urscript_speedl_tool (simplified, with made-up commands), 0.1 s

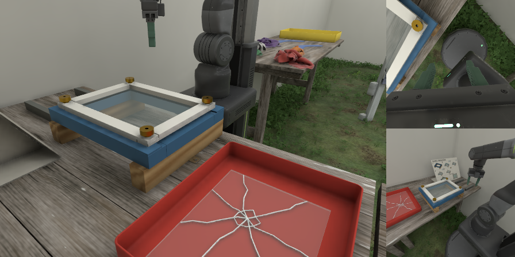R -135 119 852, 0 100 0, -14 0 99, 60. Base. Camera 336, 0 46 89, 100 -1 0

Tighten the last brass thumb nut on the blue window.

halt
